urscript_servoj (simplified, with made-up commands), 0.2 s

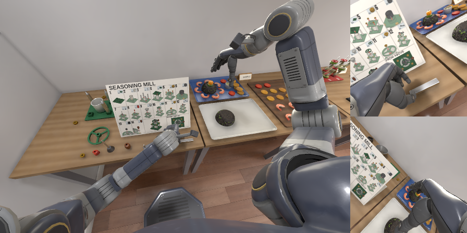R joints 55 83 -45 96 73 -100 16, 503 -279 341, 0 0 -100, 97 25 0, 96, tips 15 -12 123, 21 106 124, 4 106 125, -13 107 122, -28 104 102. L joints 5 25 -65 106 -4 -87 66, 398 -82 55, -1 -24 -97, -100 3 0, 15, tips 15 -26 124, 15 -68 125, 6 -44 74, -10 -40 66, -22 -39 60. Torso joints 627. Base. Camera 108 -14 621, 61 -10 -79, -17 -99 0
right: servoj([0.9664, 1.4458, -0.7904, 1.6807, 1.2716, -1.7435, 0.2708])
right: rq_move(0)
right: set_thumb([0.015, -0.012, 0.123])
right: set_index([0.021, 0.106, 0.124])
right: set_middle([0.004, 0.106, 0.125])
right: set_ring([-0.013, 0.107, 0.122])
right: set_little([-0.028, 0.104, 0.102])
left: servoj([0.0820, 0.4283, -1.1275, 1.8459, -0.0702, -1.5126, 1.1468])
left: rq_move(215)
left: set_thumb([0.015, -0.026, 0.124])
left: set_index([0.015, -0.068, 0.125])
left: set_middle([0.006, -0.044, 0.074])
left: set_ring([-0.010, -0.040, 0.066])
left: set_little([-0.022, -0.039, 0.060])
set_torso([0.627])
set_base([0.000, 0.000, 0.0000])

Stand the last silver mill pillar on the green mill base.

left: servoj([0.0877, 0.4237, -1.1295, 1.8518, -0.0722, -1.5141, 1.1427])
left: set_thumb([0.015, -0.025, 0.124])
set_base([0.000, 0.000, -0.0002])
